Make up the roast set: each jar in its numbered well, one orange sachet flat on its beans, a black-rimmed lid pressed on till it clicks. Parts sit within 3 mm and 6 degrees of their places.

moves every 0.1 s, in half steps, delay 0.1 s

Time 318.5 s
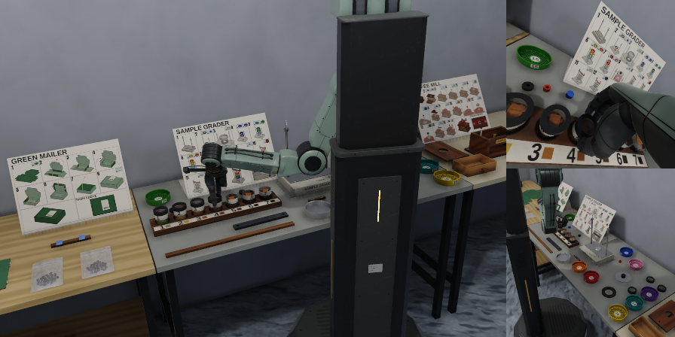C524 R447705666500600501500499600049t519521649i531589650m507588650r487551568e537657638

Rt500500499i500501500m500501500
Rt500498500i500503500m500503500
Rt500494500i500507500m500507500r500499503
Rt500491500i500509500m500510500r500498507
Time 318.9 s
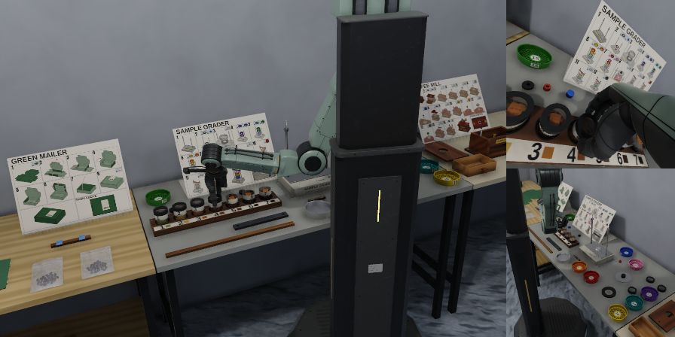C524 R447705666500600501499499600053t519519648i531592650m507591650r487551568e537657638

Rt500491500i500510500m501510500r500497508
Rt500491500i500510500m501510500r500499507
Rr500499505
Rm500504500r500500503
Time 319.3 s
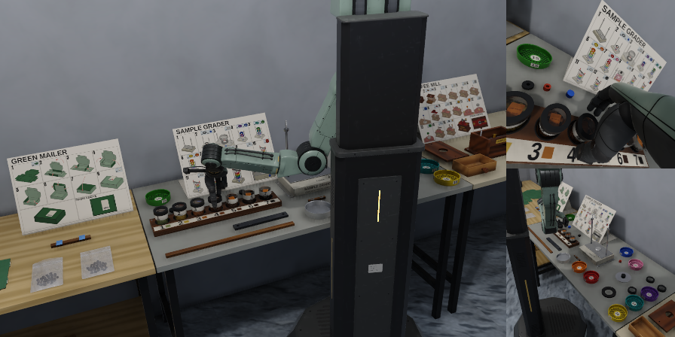C524 R447705666500600501499499600077t519508648i531605650m508604650r487549577e537657638

hold
R500496500r500500501
R503478503
R506456508
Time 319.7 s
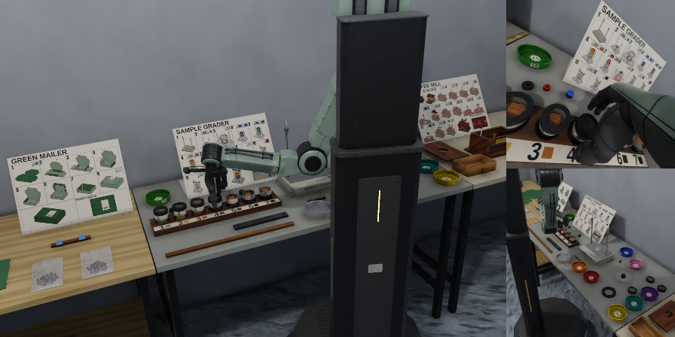C524 R447703666500600501499499600081t519506648i531606650m508606650r487548580e537657638

R521442525
R534438544
R545440558
R553440568
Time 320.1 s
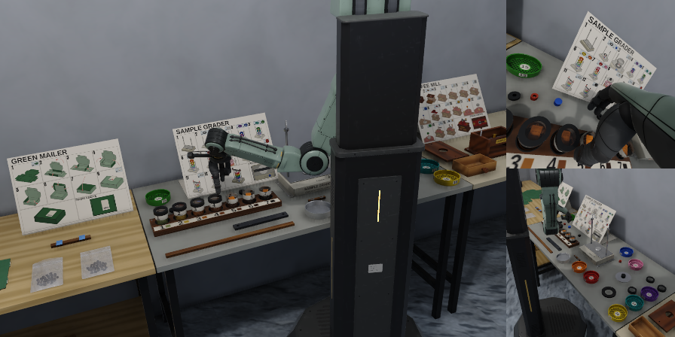C524 R452691673499600500499500600081t519506648i531606650m508606650r487548580e539658640

R559446573
R561452574
R562460575
R564466579
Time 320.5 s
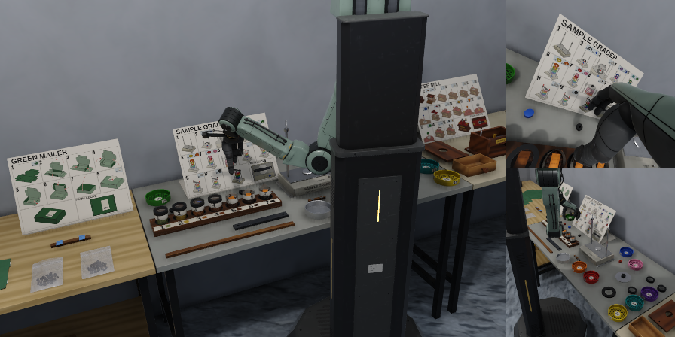C524 R465680689499600500499500600081t519506648i531606650m508606650r487548580e546660645

R567474579
R567480579
R568484580
R571488580501502498500
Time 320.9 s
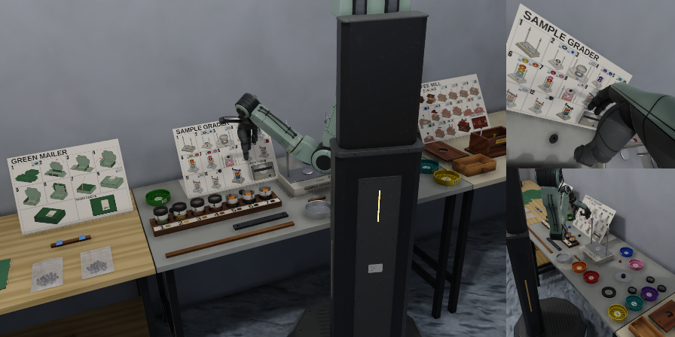C524 R482674709499600500499500600081t519506648i531606650m508606650r487548580e554662650

R573490579
R574494577
R575494576500500500500
R576496574
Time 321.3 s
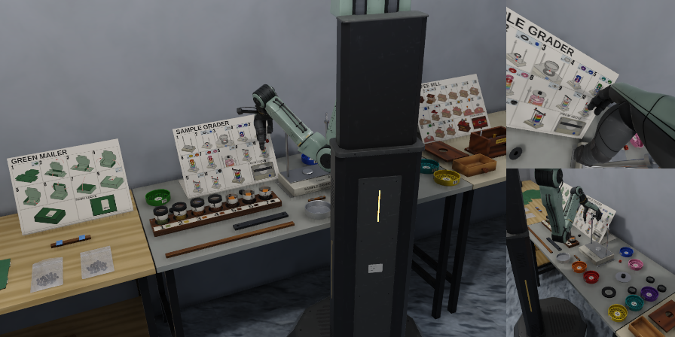C524 R497672725500600499500501600081t519506648i531606650m508606650r487548580e559663653

R579500571
R583502566501502498500
R587502562
R589504556
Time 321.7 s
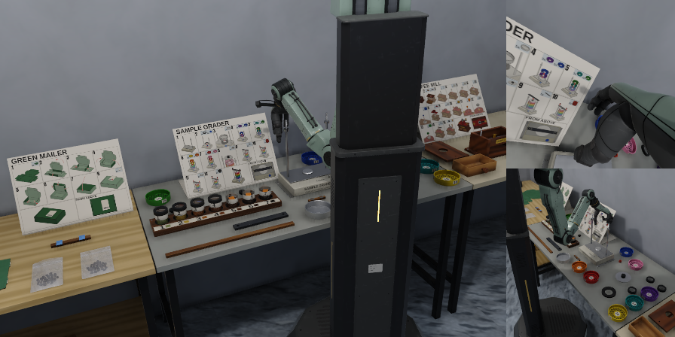C524 R517672742500600498500502600081t519506648i531606650m508606650r487548580e565663656

R591508553
R593510551
R595512548
R595514545500500500500
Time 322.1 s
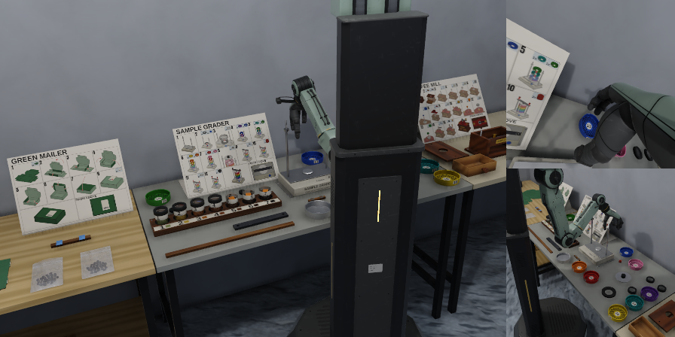C524 R536674752500600499500501600081t519506648i531606650m508606650r487548580e569664657

R595516542
R596518541
R597520539
R599520538
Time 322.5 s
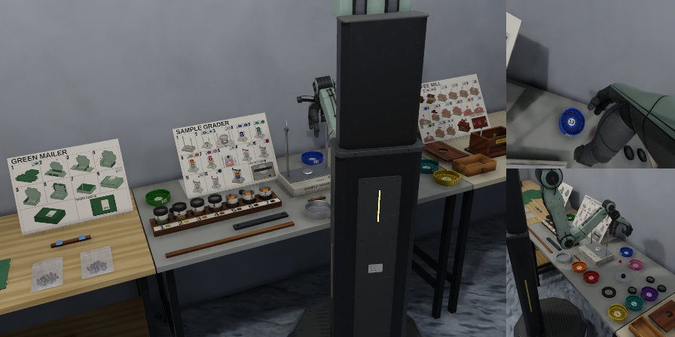C524 R557678761499600498500502600081t519506648i531606650m508606650r487548580e574664659

R598522535
R598524535503500497500
R597528534
R597530531
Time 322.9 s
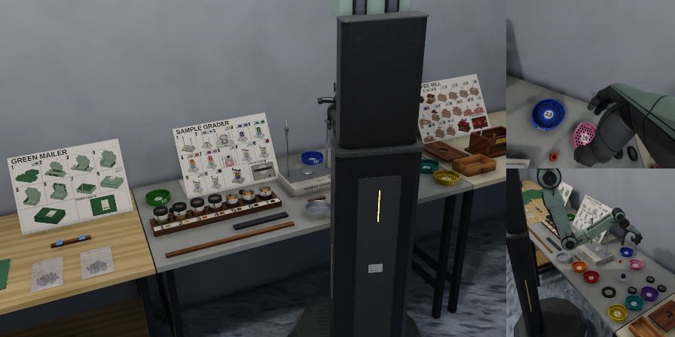C524 R579683770500600498499502600081t519506648i531606650m508606650r487548580e579663662

R597530531503498500500
R597532531
R597534531501496498500
R594534531501496498500
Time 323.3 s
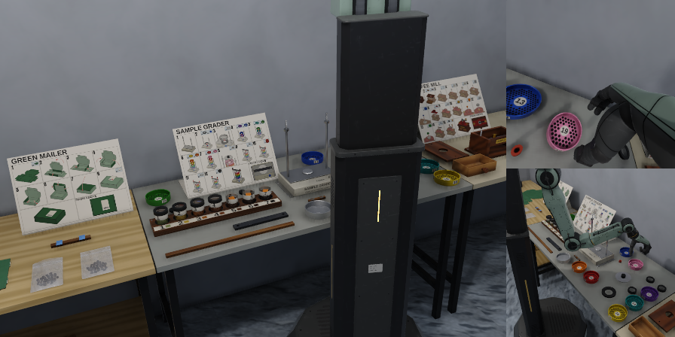C524 R601690776499600499498501600081t519506648i531606650m508606650r487548580e585661668

R594536531503496500500
R592536530503494500500
R583534528501494498500
R573532525503496497500
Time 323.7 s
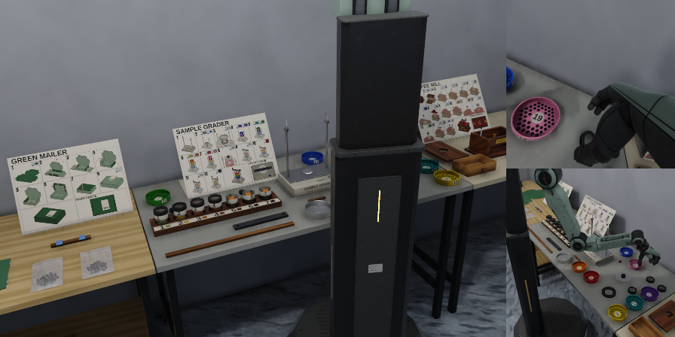C524 R622698783499600500493500600081t519506648i531606650m508606650r487548580e594658676

R553526518
R534516513501498498500
R515506507
R503502503
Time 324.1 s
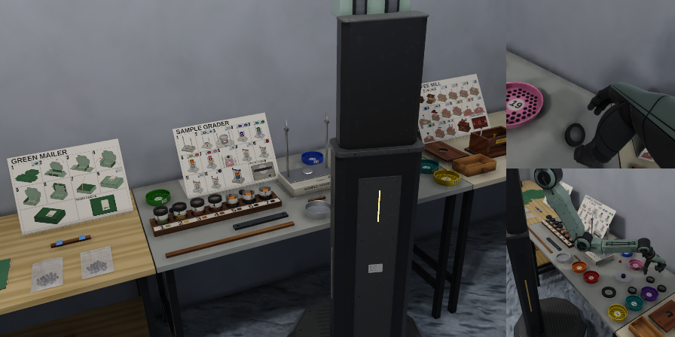C524 R633703787500600500491500600081t519506648i531606650m508606650r487548580e600654682

hold
hold
R498500499
hold
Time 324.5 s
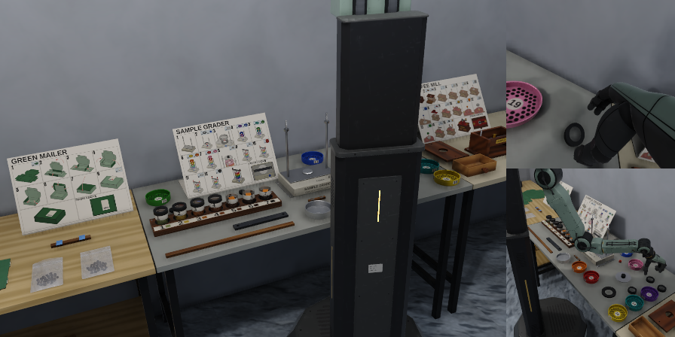C524 R633703787500600501491499600081t519506648i531606650m508606650r487548580e600654681

R500512500t500505500i500496500m500497500
R500534503t500507500i500495500m500495500
R500550503i500495500m500495500
R499554502t500505500i500495500m500495500
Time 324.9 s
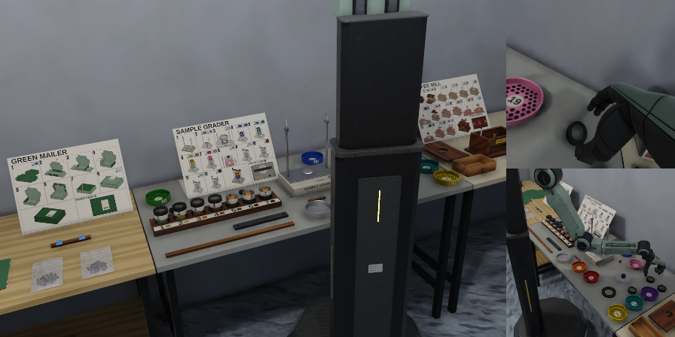C524 R633708787500600500491500600072t519511648i531602650m508602650r487548580e600654681

R500548500t500505500i500495500m500495500
R500534500t500505500i500495500m500495500
R500522500t500504500i500495500m500495500
R500514500t500504500i500495500m500495500
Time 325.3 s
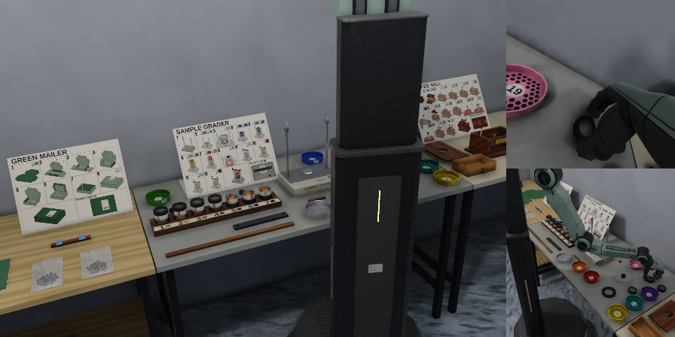C524 R633718787500600500491500600060t519517648i531596650m508596650r487548580e600654682

R500508500t500504500i500495500m500495500
R500502500i500495500m500495500
Rt500504500i500495500m500495500
Ri500495500m500495500
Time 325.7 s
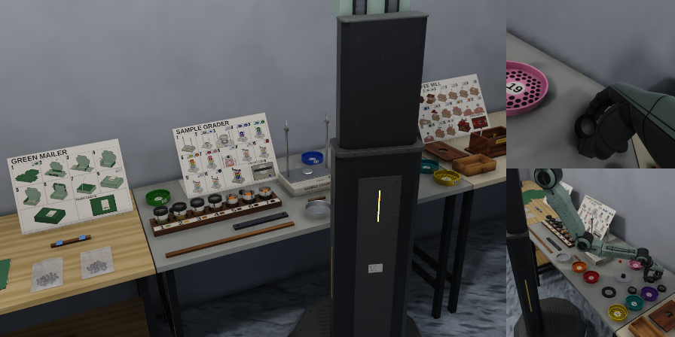C524 R633719787500600501491499600051t519520648i531590650m508589650r487548580e600654682

Rt500499500i500499500m500499500
Rt500506499i499498499m500498499r500500499
Rt501512499i499495499m500496499r500500496
Rt501517498i499493499m500494498
Rm500494498r500500496
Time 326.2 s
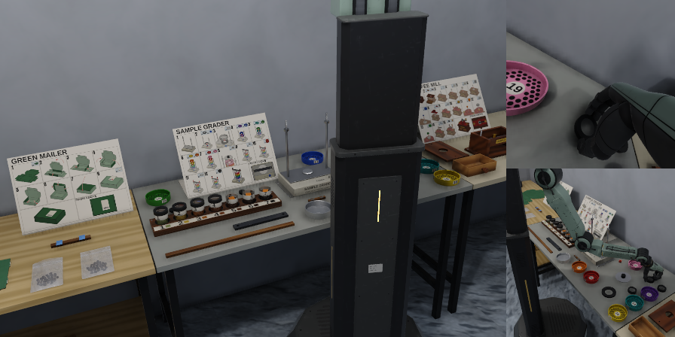C524 R633719787500600501491499600049t519520648i531588650m508588650r487548578e600654682

Rt501516498i499491499m500492498r500500497
Rr500500497
R497490500r500500497
R491470498498500499500r500501497
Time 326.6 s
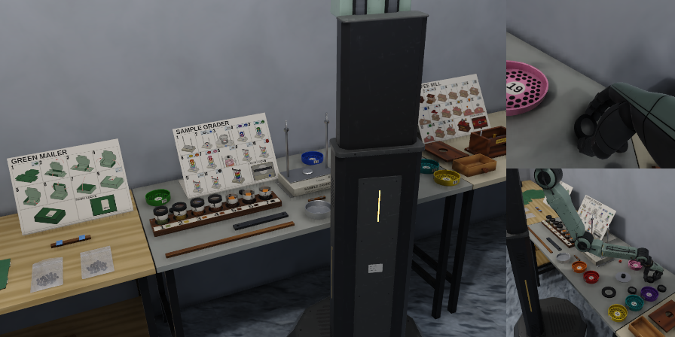C524 R633719787500600500491500600047t519521649i531588650m508587650r487548573e600654682

R474452494496500499500
R451444487494500501500r500501497
R433444481492500501500
R421444476490500499500
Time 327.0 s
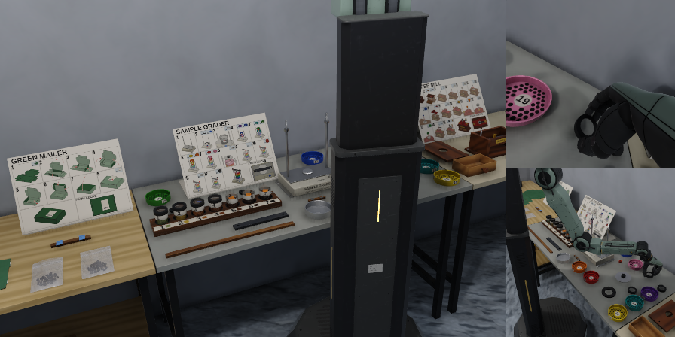C524 R627710786501600498491502600047t519521649i531588650m508587650r487549570e597655680

R415448474490502499500r500502499
R412450471490502499500
R411454470489500501500
R409458469490500502500
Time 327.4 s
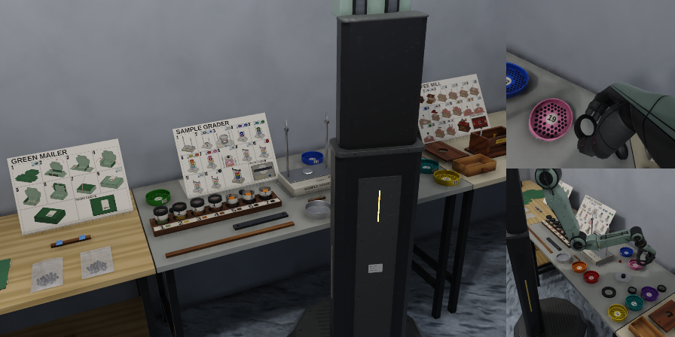C524 R606697779502600491492509599047t519521649i531588650m508587650r487551568e588659674

R408462467492500501500
R406466466492500501500
R406470463492500501500
R406472463492500501500
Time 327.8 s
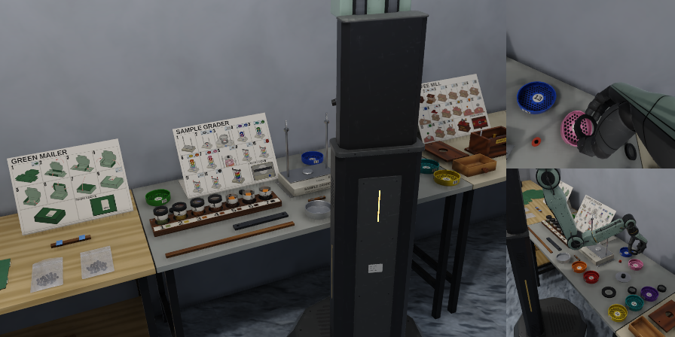C524 R586688771502599486493514599047t519521649i531588650m508587650r487552568e581661671

R404476462
R405478460494500501500
R405482458493500502500
R405484458493500502500
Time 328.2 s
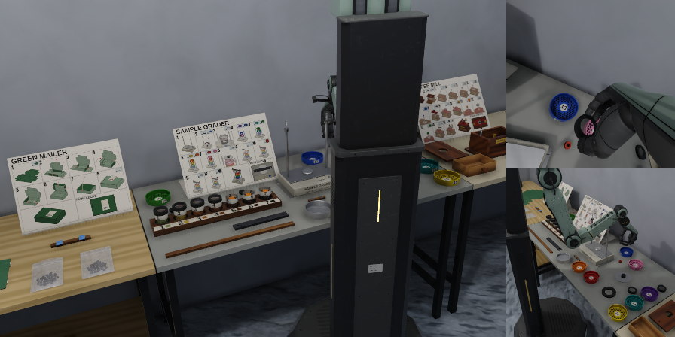C524 R568684763502598482493518598047t519521649i531588650m508587650r487552568e577662668

R405486458494500501500
R405486455
R406488453496500502500
R408492454
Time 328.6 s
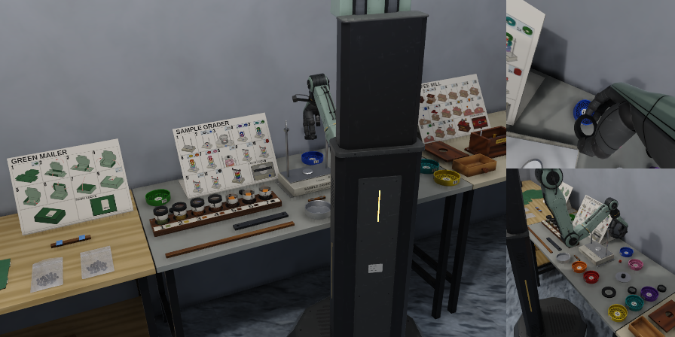C524 R547680753502598480493521598047t519521649i531588650m508587650r487552568e571662665

R409494453497500500500
R408496452497500500500
R407496449496500502500
R410498449
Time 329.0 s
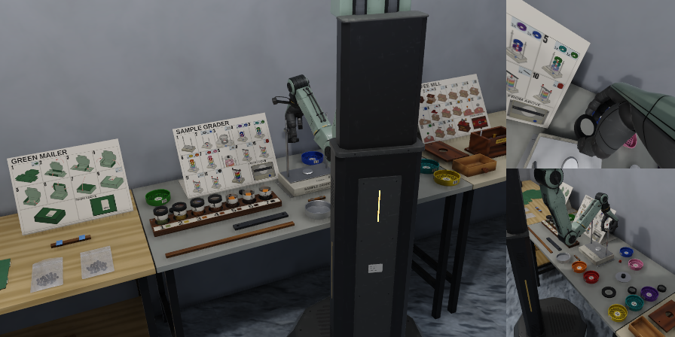C524 R526679743502598478494522597047t519521649i531588650m508587650r487552568e566662662

R411500447
R411500444
R414502441502500501500
R416506438
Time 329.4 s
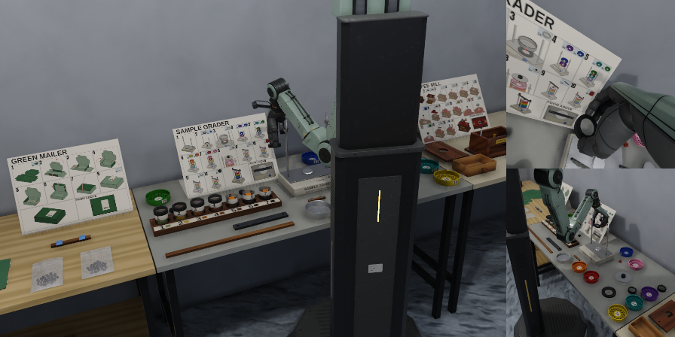C524 R506678730502597477494523597047t519521649i531588650m508587650r487552568e560662660

R420510433502498501500
R427512429504498501500
R435518422509498502500
R441524417510498503500
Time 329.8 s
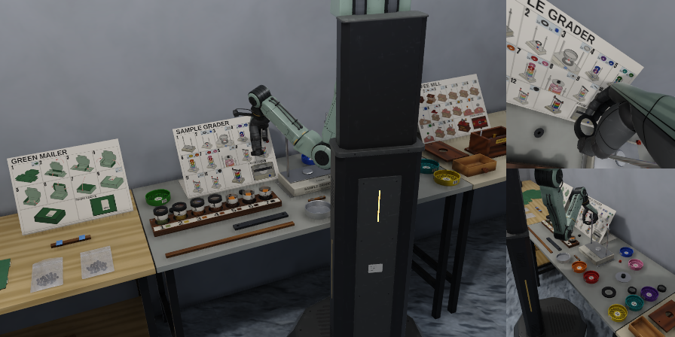C524 R488680716502598480493520598047t519521649i531588650m508587650r487552568e554661656

R448528412512498502500
R455532410512498502500
R459536409512500502500
R458534410512500502500
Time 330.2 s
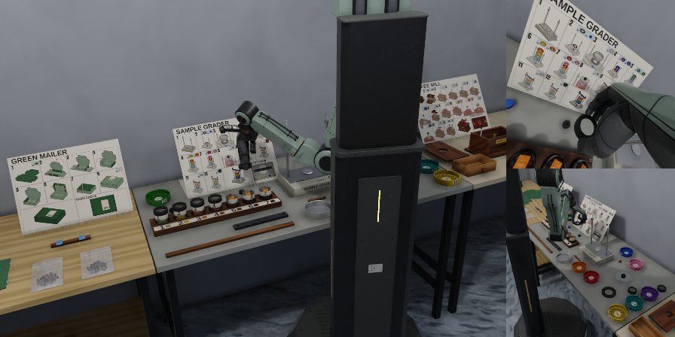C524 R476687697502599490492510599047t519521649i531588650m508587650r487552568e556663647

R458532416510498503500
R461530426509498502500
R468524442504498501500
R475516458502498501500t500516497i500492498m500494499r499500499
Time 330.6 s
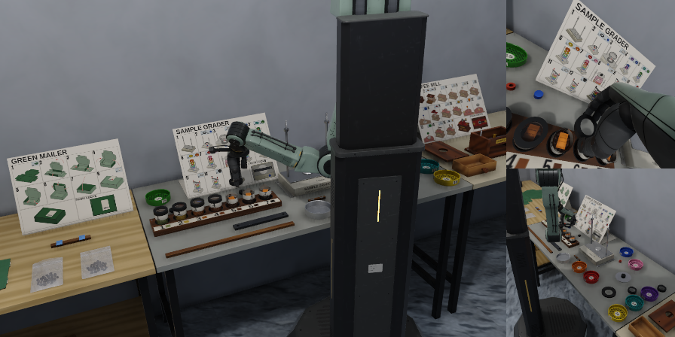C524 R467694678500600499492501600047t519521649i531588650m508587650r487552568e555663642

R486510476502500501500
R495502491
hold
hold
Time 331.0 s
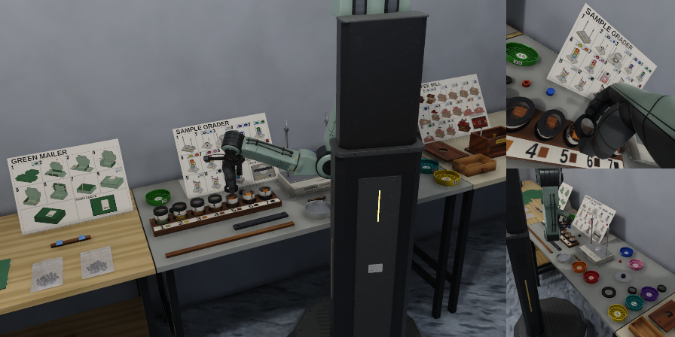C524 R463696672500600501491499600047t518522648i532588650m508588650r486552567e553662640

hold
R502516501
R502530501
R500528500
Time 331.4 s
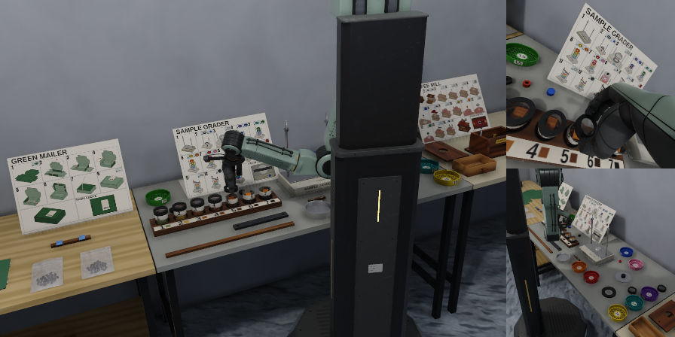C524 R463698672500600501491499600047t518522648i532588650m508588650r486552567e553662640

R499522502
R500516500
R500514500t502515498m500492498
R500512500
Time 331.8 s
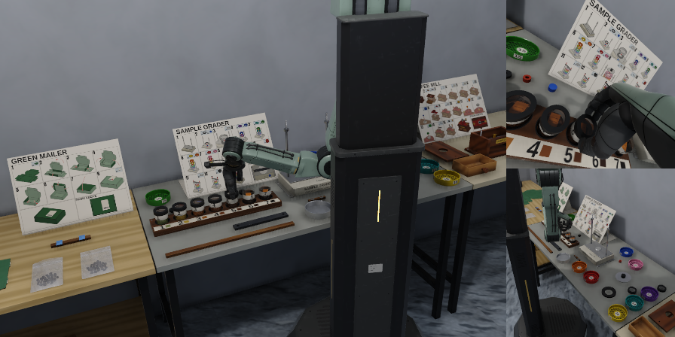C524 R463703673500600501491499600047t518522648i532588650m508588650r486552567e554663640

R500510500
R500510500
hold
Rt503516497i498492499
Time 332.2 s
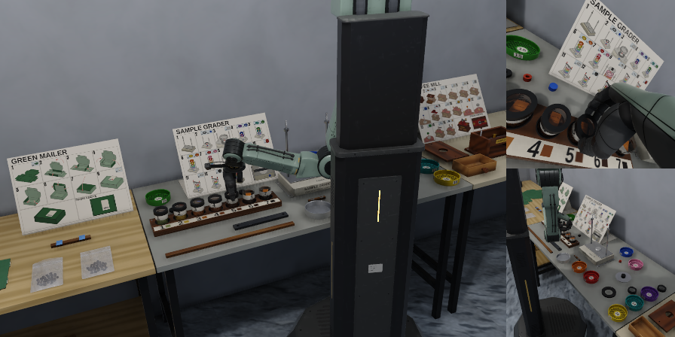C524 R463704673500600501491499600047t518521649i532588650m508587650r486552567e554663640

hold
Rt504520497i498490499m499491498r500500501
R501510498t504531493i498484497m499486496
R501514498t504536491i498482496m500484495
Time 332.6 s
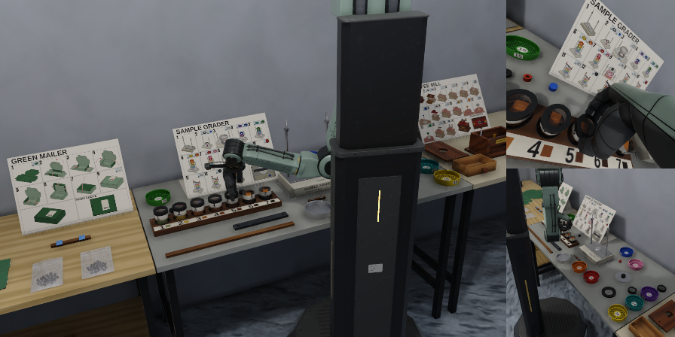C524 R463704673500600501491499600046t519522648i531588650m507587650r486552567e554663640

R501520498t504536490i498480495m500483495
R501526498
R501528498i498481496m500483495
R500524500
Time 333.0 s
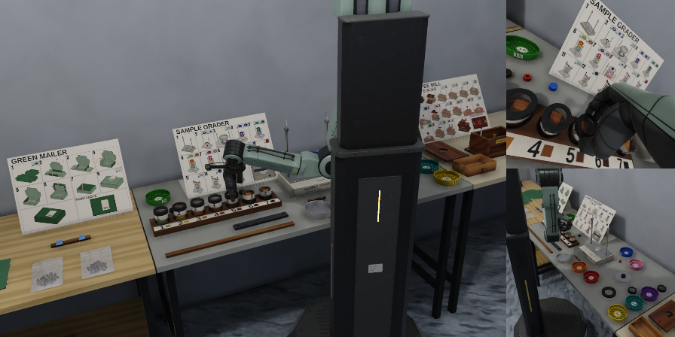C524 R463705673499600501492498600045t519522648i531587650m507586649r486552568e555663640

hold
R500522500
R501512498
R501500498
R500486500
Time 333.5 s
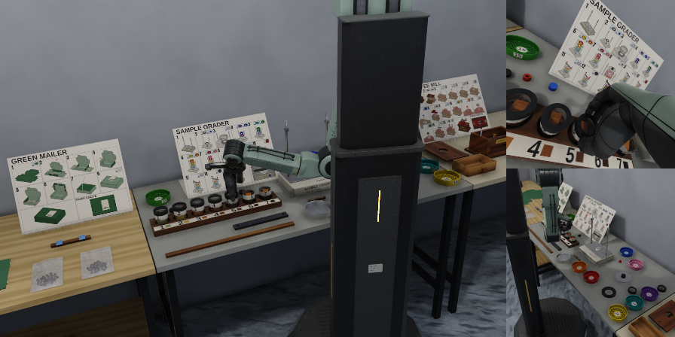C524 R463705673499600501491499600045t519523648i531588650m508586649r486552568e555663640

R500474500
R500478500
hold
hold
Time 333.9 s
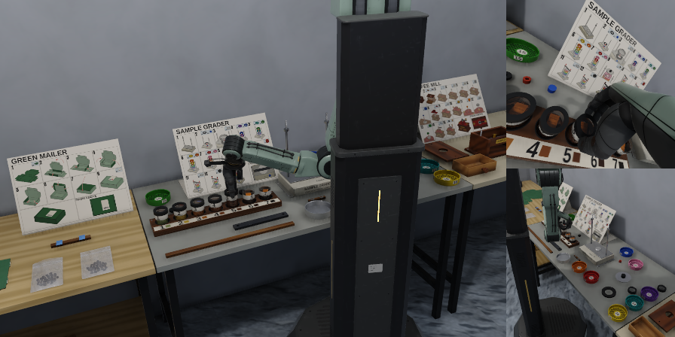C524 R463701673500600501491499600045t519522648i532588650m508586650r486552568e554663640

hold
R500512500
R501522498
R501520498
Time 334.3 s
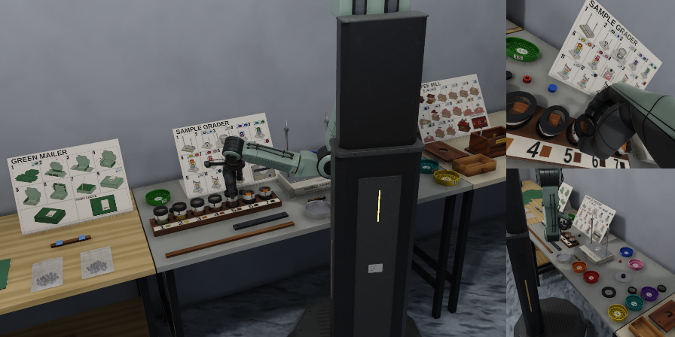C524 R463703673500600501491499600045t519522648i532588650m508586650r486552568e554663640

R500512500
R500506500
hold
R500506500t503536490m500483494r500500499
